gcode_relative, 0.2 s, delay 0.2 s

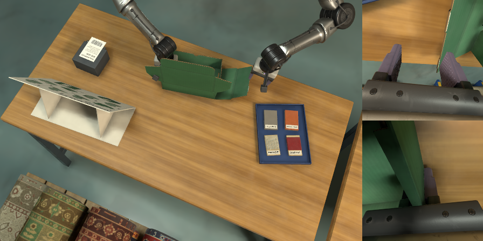R 442 -84 27, 0 0 -100, 22 -97 0, 10. L 350 313 110, 2 -12 -99, 6 -99 12, 65. Base. Camera 1174 362 1449, -35 -18 -92, -44 90 -1

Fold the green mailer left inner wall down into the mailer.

T1 G91 G1 X0.0 Y0.0 Z0.0 A0.0 B0.0 C0.0 S8.0
T2 G91 G1 X0.0 Y2.4 Z-25.7 A-1.1 B-0.3 C1.5 S65.1
